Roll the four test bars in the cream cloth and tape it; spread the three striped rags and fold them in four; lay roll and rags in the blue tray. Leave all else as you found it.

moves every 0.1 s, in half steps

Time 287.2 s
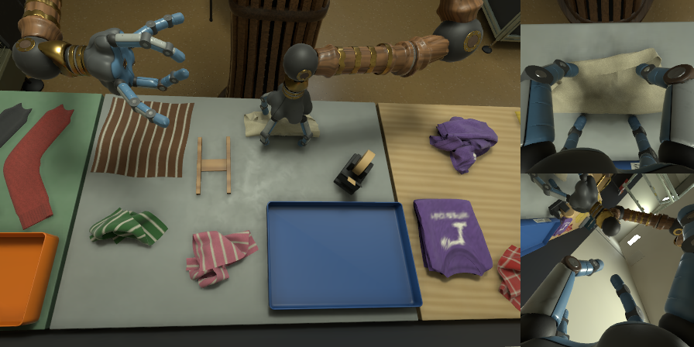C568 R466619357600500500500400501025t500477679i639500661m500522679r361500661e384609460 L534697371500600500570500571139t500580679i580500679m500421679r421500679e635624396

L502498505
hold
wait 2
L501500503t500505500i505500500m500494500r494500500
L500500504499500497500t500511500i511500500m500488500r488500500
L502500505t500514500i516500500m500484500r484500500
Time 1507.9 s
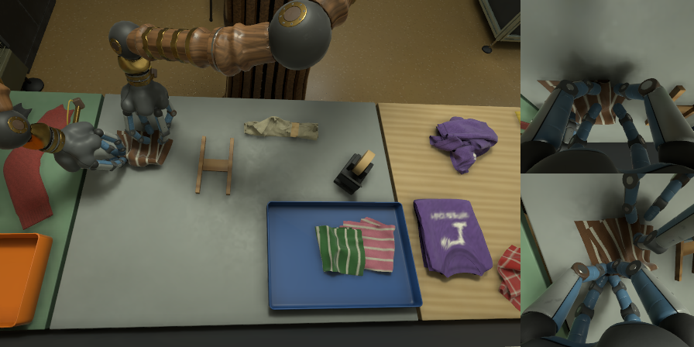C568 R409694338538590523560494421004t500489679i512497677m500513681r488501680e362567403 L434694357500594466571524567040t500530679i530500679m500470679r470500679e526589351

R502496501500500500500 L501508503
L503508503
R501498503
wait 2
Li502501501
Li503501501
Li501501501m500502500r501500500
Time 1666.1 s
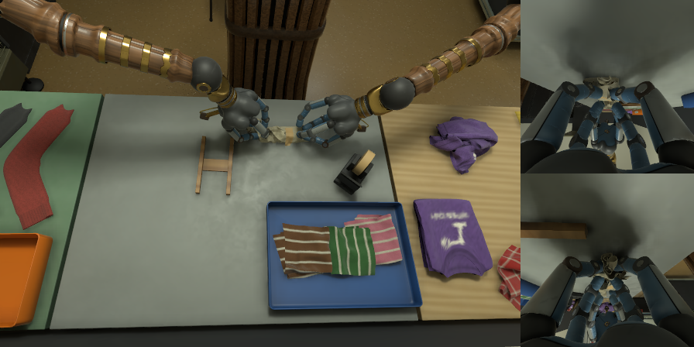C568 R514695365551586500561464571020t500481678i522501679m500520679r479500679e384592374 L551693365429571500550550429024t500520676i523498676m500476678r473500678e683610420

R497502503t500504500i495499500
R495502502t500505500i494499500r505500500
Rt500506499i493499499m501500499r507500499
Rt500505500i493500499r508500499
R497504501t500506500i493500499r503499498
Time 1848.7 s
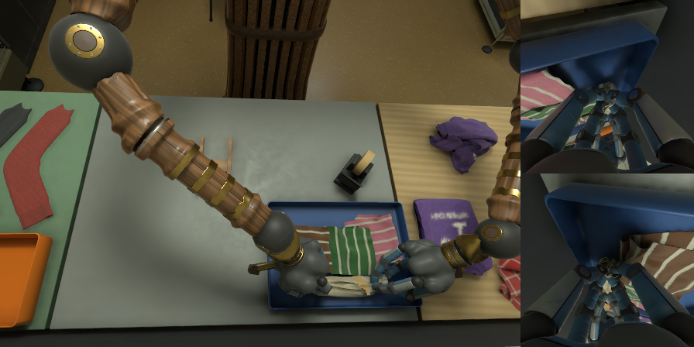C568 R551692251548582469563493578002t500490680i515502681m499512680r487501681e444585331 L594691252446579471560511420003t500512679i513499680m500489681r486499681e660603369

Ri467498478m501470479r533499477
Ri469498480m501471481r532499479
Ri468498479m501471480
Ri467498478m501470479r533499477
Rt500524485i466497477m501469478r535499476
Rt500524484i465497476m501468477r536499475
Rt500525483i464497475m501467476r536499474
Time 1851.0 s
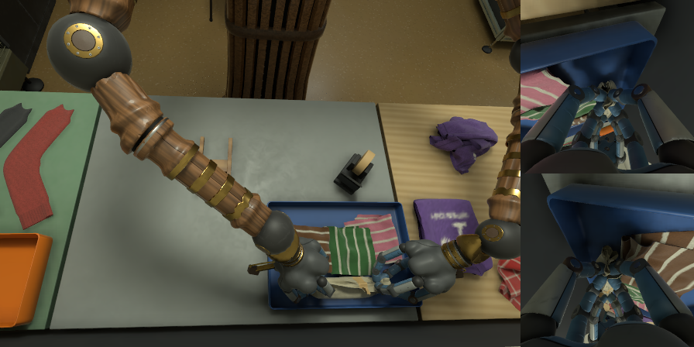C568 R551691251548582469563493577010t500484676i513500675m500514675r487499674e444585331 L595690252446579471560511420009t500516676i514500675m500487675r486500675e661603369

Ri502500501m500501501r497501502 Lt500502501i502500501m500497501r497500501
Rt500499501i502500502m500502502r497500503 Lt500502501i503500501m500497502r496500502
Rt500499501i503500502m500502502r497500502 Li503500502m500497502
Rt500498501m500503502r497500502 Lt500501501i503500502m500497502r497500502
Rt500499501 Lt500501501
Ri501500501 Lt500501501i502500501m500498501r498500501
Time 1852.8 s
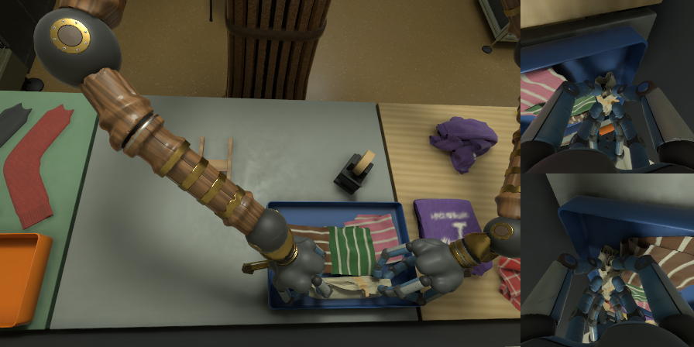C568 R548689252548582469563493577034t500473678i526500679m500527679r473500679e440584332 L597687252446579471560511421033t500526679i527500679m500474679r474500679e663602370

R487488505 L505486504
R487486505 L505486504
R487486505 L505484504e500490494
R487484505e496490498 L505482504e502488494
R487482505 L507480505
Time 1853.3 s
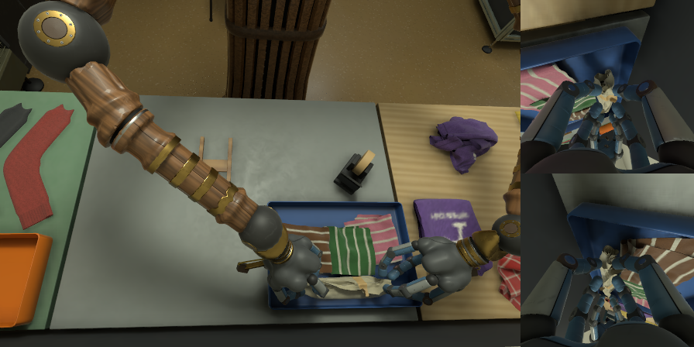C568 R544686252548582469563493577034t500473678i526500679m500527679r473500679e436581332 L599684252446579471560511421034t500527679i527500679m500473679r473500679e665600371

R489478506 L504480506
R488476508 L504480506
R488476508 L504478506
R488478508 L504478506
R489478506 L503480508
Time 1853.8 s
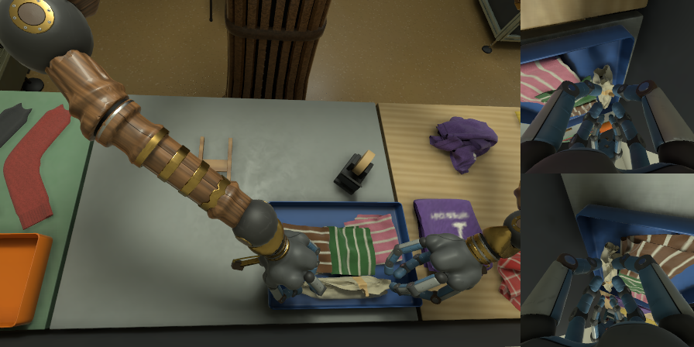C568 R541681253547582469563493577034t500473678i526500679m500527679r473500679e432577333 L601679253446579471560511421034t500527679i527500679m500473679r473500679e667597372

R491478507 L505480509
R490478509 L505480509
R491478511e494486500 L504480510e503490497
R490478513 L504482512e504492500
R491476516 L503480514e506492500
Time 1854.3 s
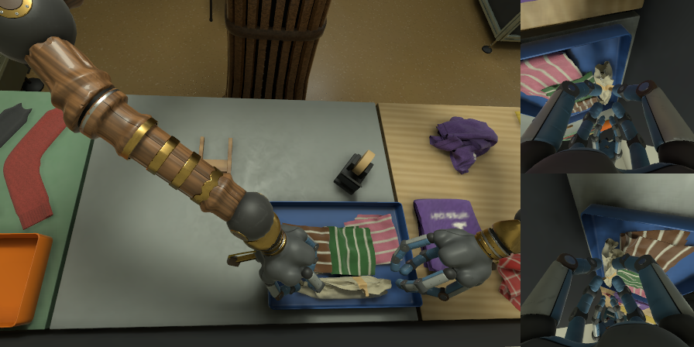C568 R539675255548582469563493577034t500473678i526500679m500527679r473500679e428573333 L603674255446579471560511421034t500527679i527500679m500473679r473500679e671595374

R492478514 L500482515e506494502
R492480514 L503482514e504496502
R493484512 L502486512e502498501
R496488509 L501488507e499498497
R498492506 Le496500494
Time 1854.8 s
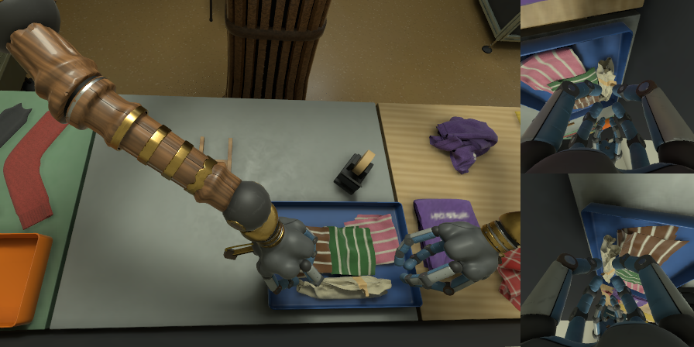C568 R538670258547582469563493577034t500473678i526500679m500527679r473500679e424570334 L604670258446579471560511421034t500527679i527500679m500473679r473500679e673593377

L498496504
hold
hold
Lt500499500
Lt500494500i500499502m500499502r499499502
Lt500473496i499498504m500501504r501498504
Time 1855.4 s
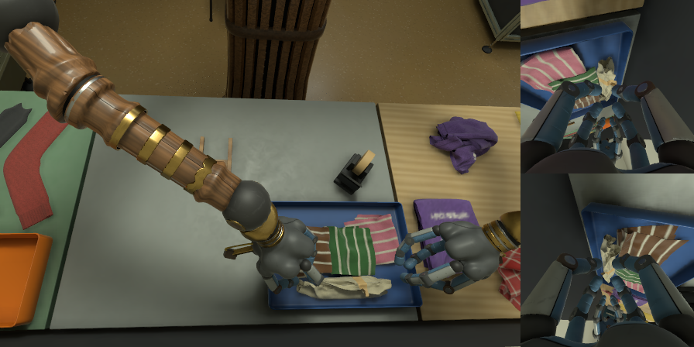C568 R538670258548582469563493577034t500473678i526500679m500527679r473500679e424570334 L604670258446579471560511421031t500523679i527500680m500472680r472500680e674593377

Lt500455487i504496509m499496509r496497509
Lt500453480i504496508m499496508r496497508
Lt500473486i502497504
Lt500490493i496498500m500505500r505499500
Lt500496497i499499500m500499501r501500501
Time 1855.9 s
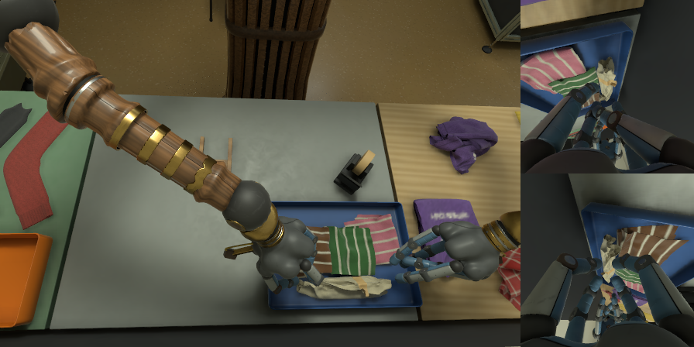C568 R538670258548582469563493577034t500473678i526500679m500527679r473500679e424570334 L604670258446579471560511421000t500475663i530495688m499468689r470496689e674593377

Lt500501500i497501497m500507496r502501497
Lt500505503i496503483m501507482r504502483
Lt500518512i500504460m501503459r501503460
Lt500522515i505504451m501498450r494503454
Lt500521515i512502467m500500457r489502467
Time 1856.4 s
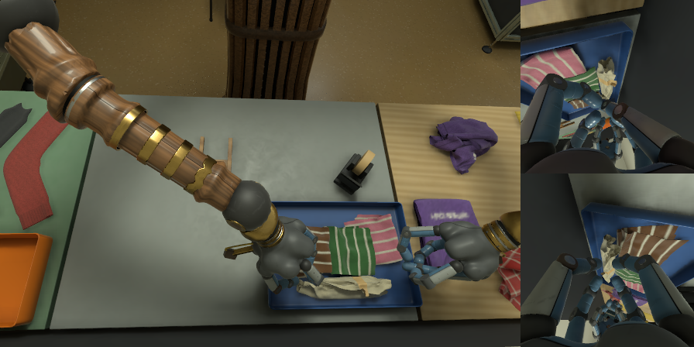C568 R538670258548582469563493577034t500473678i526500679m500527679r473500679e424570334 L604670258446579471560511420001t500493675i526499642m500472645r474500645e674593377

Lt500511506i510501484m500496481
Lt500505502i506500494m500494497r494500496
Lm500497497r496500496
Lt500502501r498500495
L492498499502498496500
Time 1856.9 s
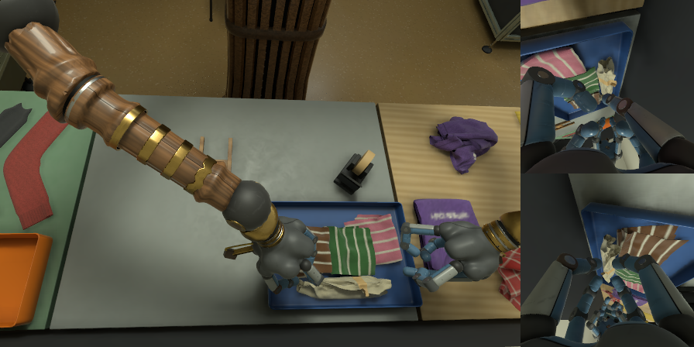C568 R538670258548582469563493577034t500473678i526500679m500527679r473500679e424570334 L604670258446579471560511421014t500500678i534500632m500466632r466500633e674593377

L486498496502494490500
L482498497502492486500
L481498494503490482500
L477500493502488479500
L475502492502486479500e479456452
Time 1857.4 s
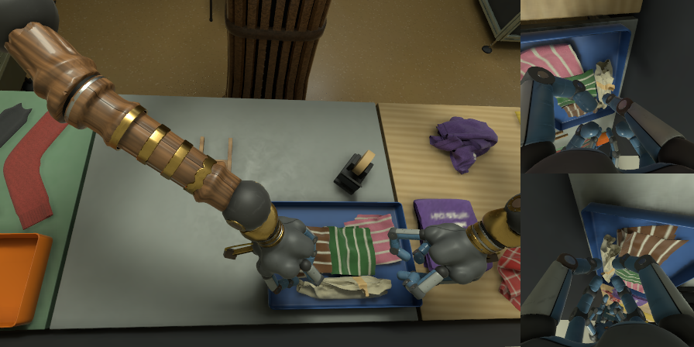C568 R537670258548582469563493577034t500473678i526500679m500527679r473500679e424570334 L599671256461587469568504427015t500500679i534500632m500466632r466500632e672585370

L475500492504488480500
L477500493503490482500
L477504493502490484500
L477506493502490486500
L475508492502492486500
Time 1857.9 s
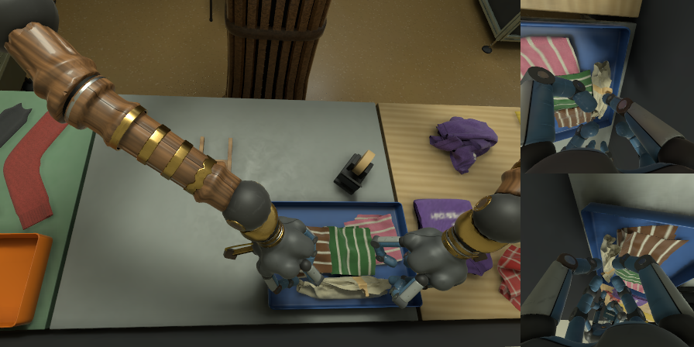C568 R538670258548582469563493577034t500473678i526500679m500527679r473500679e424570334 L594673253478592468575495434015t500500679i534500632m500466632r466500632e666577360

L474512494502492486500
L473516491502492486500
L475518492500490485500
L477518493499492487500
L477516493501492487500
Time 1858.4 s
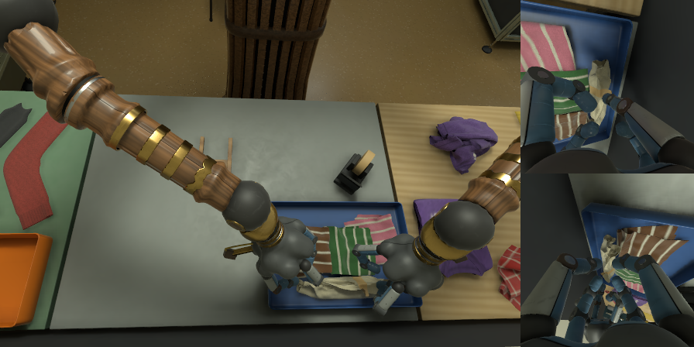C568 R537670258548582469563493577034t500473678i526500679m500527679r473500679e424570334 L588678250492594468578486440015t500500679i534500632m500466632r466500632e656576351

L479514493502494490500
L481514494499494491500e458502470
L486512496499496493500
L487508499500498494500
hold
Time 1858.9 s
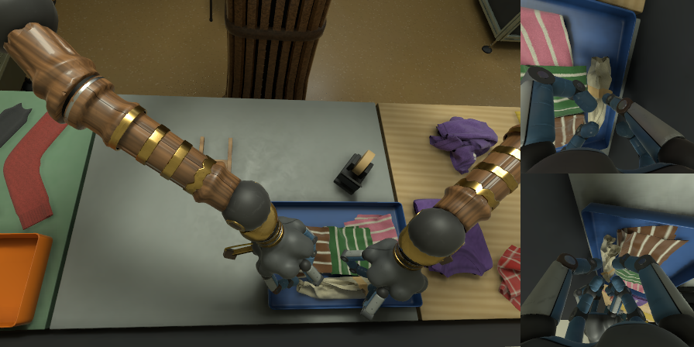C568 R537670258548582469563493577034t500473678i526500679m500527679r473500679e424570334 L584682249500595469580481443015t500500679i534500632m500466632r466500632e648576345

hold
hold
hold
hold
L500498500
hold
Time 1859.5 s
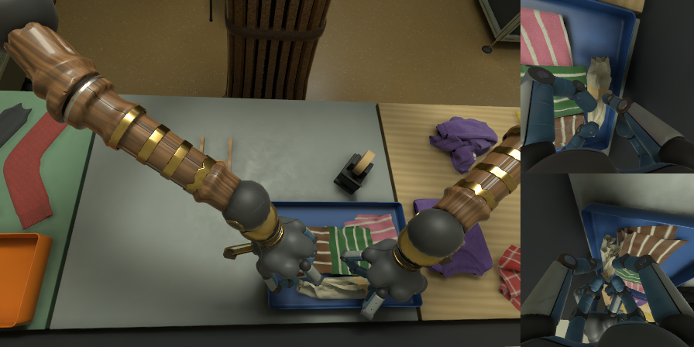C568 R537670258548582469563493577034t500473678i526500679m500527679r473500679e424570334 L585682248500595469580481443015t500500679i534500632m500466632r466500632e648576345

hold
L498498504
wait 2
L499502502
L500506500
L498508499
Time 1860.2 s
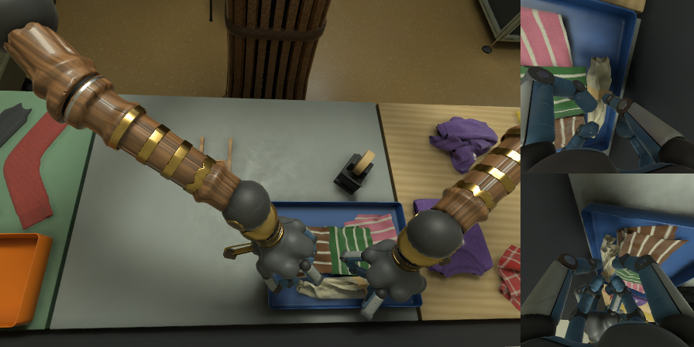C568 R537670258548582469563493577034t500473678i526500679m500527679r473500679e424570334 L585683248500595469580481443015t500500679i534500632m500466632r466500632e648577345

L498508499
L498508499
L498510499
L498510499
L499508497
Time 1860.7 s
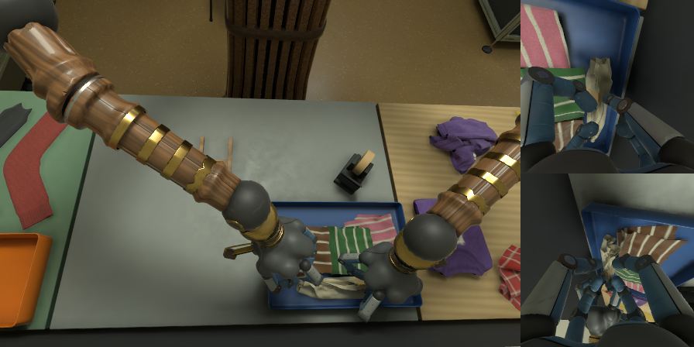C568 R537670258548582469563493577034t500473678i526500679m500527679r473500679e424570334 L585686248500595469580481443015t500500679i534500632m500466632r466500632e646579345

L499506497
L499506497
L500506500
L500506500
L500506500
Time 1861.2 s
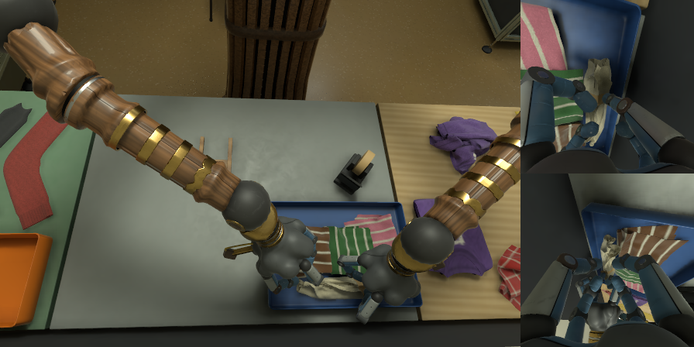C568 R537670258548582469563493577034t500473678i526500679m500527679r473500679e424570334 L585688246500595469580481443015t500500679i534500632m500466632r466500632e645581344

L498504499
L499504502
L499504502
L499506502
L499504502
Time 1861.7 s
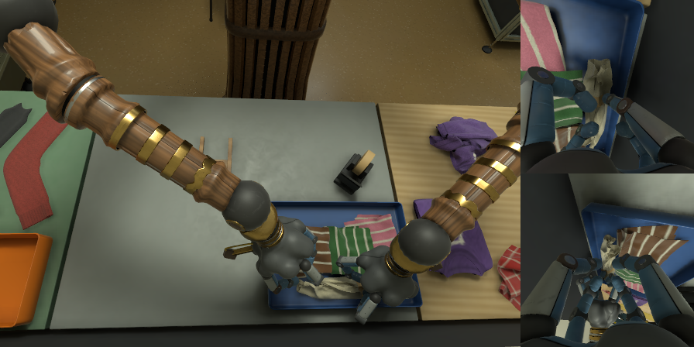C568 R537670258548582469563493577034t500473678i526500679m500527679r473500679e424570334 L585690246500595469580481443015t500500679i534500632m500466632r466500632e644582344

L499502502
hold
L499500502
L499498502
hold
hold
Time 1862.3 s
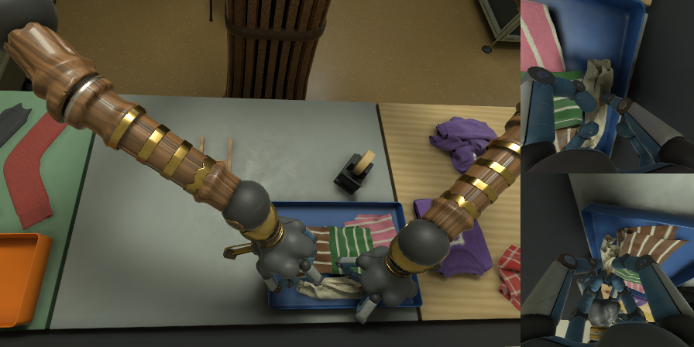C568 R537670258548582469563493577034t500473678i526500679m500527679r473500679e424570334 L585691246500595469580481443015t500500679i534500632m500466632r466500632e644583344

L497498501
L498500499
L496502498
L496502498
L496502498
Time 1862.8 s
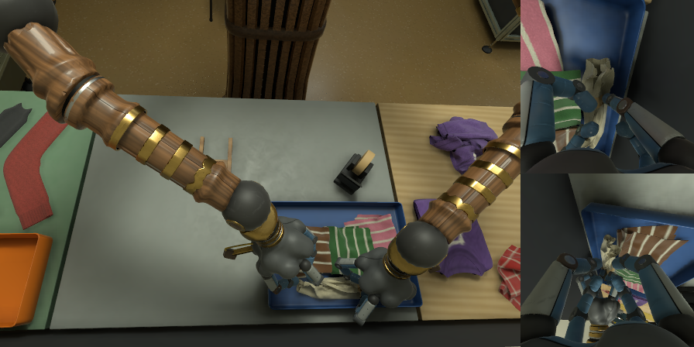C568 R537670258548582469563493577034t500473678i526500679m500527679r473500679e424570334 L584692245500595469580481443015t500500679i534500632m500466632r466500632e643583344

L498502499
L497502501
L497502501
L497502501
L497502501
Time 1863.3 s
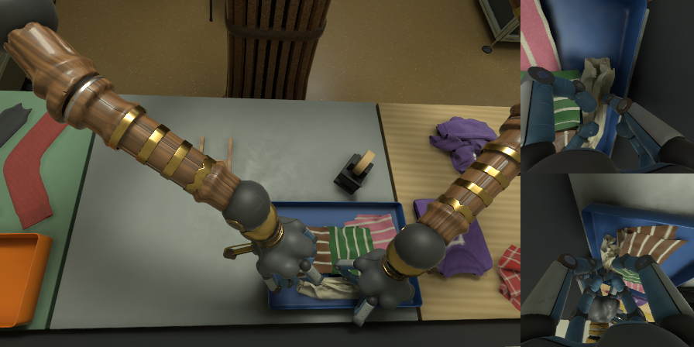C568 R537670258548582469563493577034t500473678i526500679m500527679r473500679e424570334 L584693244500595469580481443015t500500679i534500632m500466632r466500632e642584344

hold
L499500502
hold
hold
hold
L499500502
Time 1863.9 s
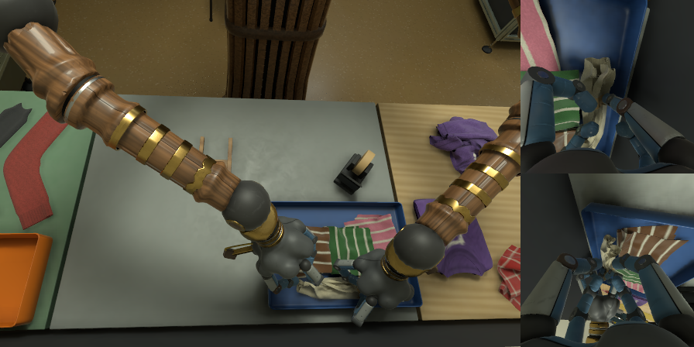C568 R537670258548582469563493577034t500473678i526500679m500527679r473500679e424570334 L584693244500595469580481443015t500500678i534500632m500466632r466500632e641584343

L497502501
L497502501
L499502502
L499504502
hold
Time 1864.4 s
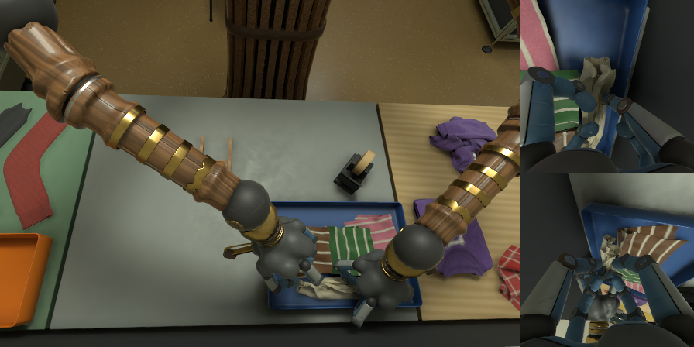C568 R537670258548582469563493577034t500473678i526500679m500527679r473500679e424570334 L583693244500595468580481443014t500500678i534500632m500466632r466500632e641584343

Lt500501501
hold
hold
hold
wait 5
L499500502
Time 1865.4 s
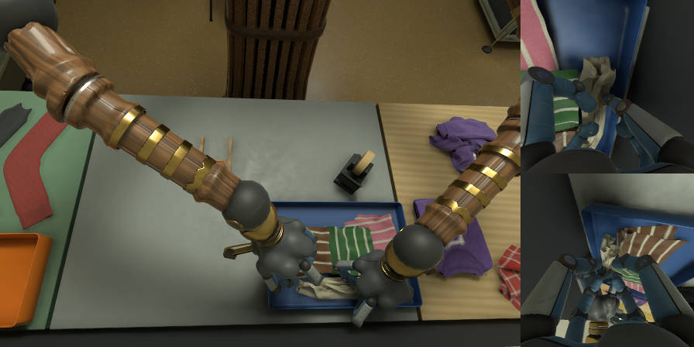C568 R537670258548582469563493577034t500473678i526500679m500527679r473500679e424570334 L583693244500595468580481443014t500500679i534500632m500466632r466500632e641584343

L499498502
L501494503e492496494
L501490503
L502486501t500501500
L501484503
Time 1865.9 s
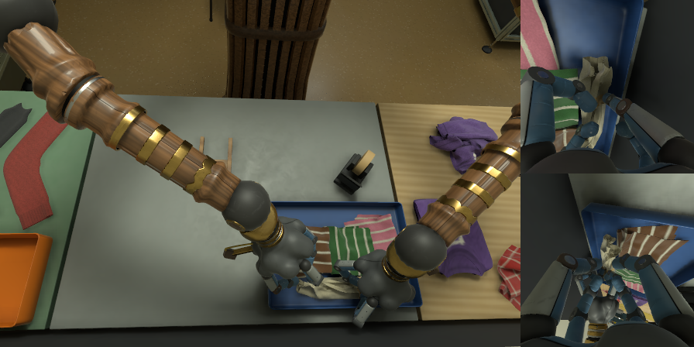C568 R537670258548582469563493577034t500473678i526500679m500527679r473500679e424570334 L584692244500595469580481443015t500501679i534500632m500466632r466500632e641583343

L503480503t500499500
L504478506t500499500
L506472507
L507470509
L508470512
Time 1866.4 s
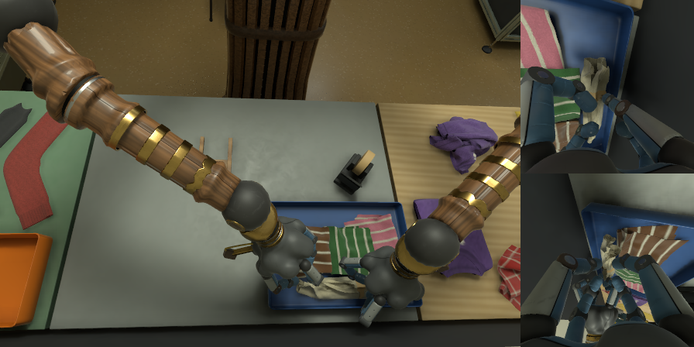C568 R537670258548582469563493577034t500473678i526500679m500527679r473500679e424570334 L585685245500595468580481443014t500500679i534500632m500466632r466500632e645580344

L508470512
L507474509
L505480509e502488496
hold
hold
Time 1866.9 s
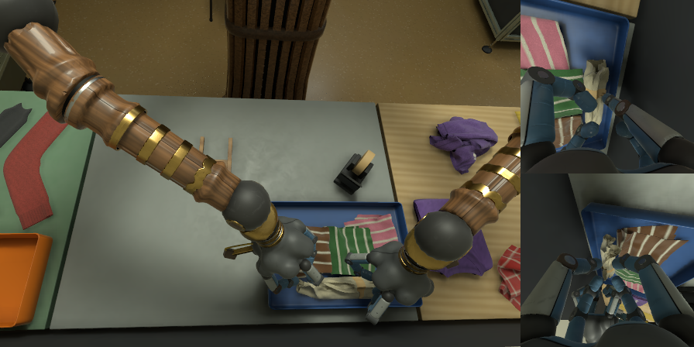C568 R537670258548582469563493577034t500473678i526500679m500527679r473500679e424570334 L587680247500595468580481443014t500500679i534500632m500466632r466500632e649576345

L499498502
hold
Rt500497500i504500500m500503500r497500500 L501496503
R494490508502500501500t500491500i509500500m500509500r491500500 L503486508
R489480515t500486500i514500500m500514500r486500500 L505476513501502503500
R484470522504500502500t500484500i517500500m500517500r483500500 L509466521503506503500
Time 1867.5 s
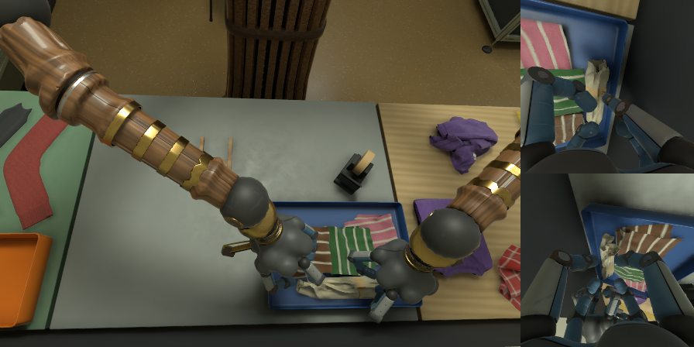C568 R536667260547583470563492577055t500462679i537500679m500537678r463500679e423568334 L588677248499595469579482442014t500500679i534500632m500466632r466500632e651574346

R480466526t500483500i518500500m500518500r482500500 L513460527503506503500
R477462529503500503500t500483500i519500500m500519500r482500500 L513456531503506503500
R474462532505500504500t500483500i519500500m500519500r481500500e478468506 L514454534503508503500e528474516
R472466536506500502500t500483500i518500500m500519500r481500500e477466508 L513456536503508503500
R472470536506500502500t500483500i518500500m500518500r481500500 L514460538503506503500
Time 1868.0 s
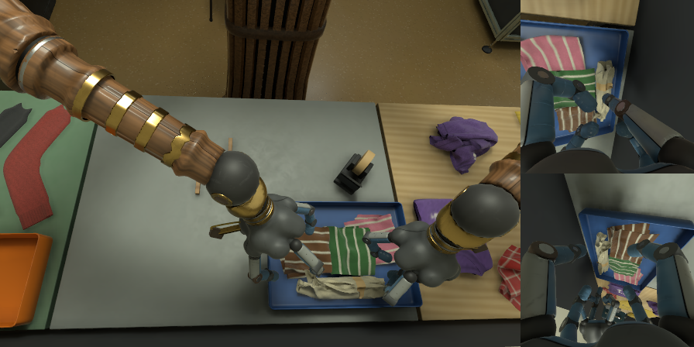C568 R529658268545585472564491577111t500434679i565500679m500565679r435500679e415559337 L592666257494596471576485436014t500500679i534500632m500466632r466500632e661567352

R469476537506500502500t500483500i518500500m500518500r482500500 L515466541504506506500
R470478542506500502500t500483500i519500500m500518500r482500500 L514468545506506507500
R466478545507500503500t500483500i518500500m500518500r482500500 L516468550507504505500
R465478548507500503500t500482500i518500500m500518500r482500500 L516466554507504505500e533480531
R461482551507500505500t500485500i518500499m500518500r482500499 L517468559506504507500e535484536
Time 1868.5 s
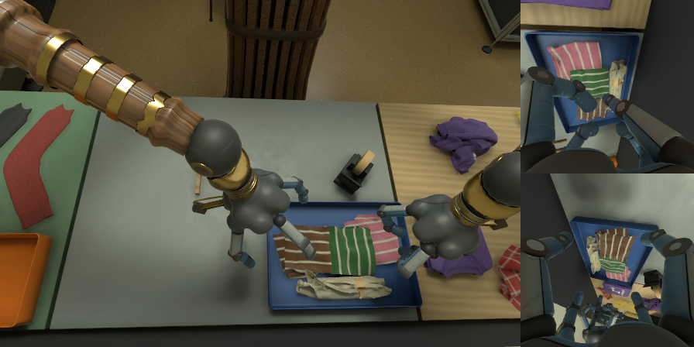C568 R521652280543587477564489576168t500406679i593500680m500593679r407500680e406553342 L596657270488596476573492432014t500500679i534500632m500466632r466500632e671562362

R460482555505500504500t500484500i518500499m500518500r482500499 L517470563504504506500e537486541
R459484557506500502500t500488500i514500499m500513499r486500499 L518470566504504506500
R458486559507500503500m500507500e468478526 L517474568507506505500
R458486559507500503500t500496500e467474527 L515478569507506505500
R458488560506500502500e465480531 L515480569505504504500
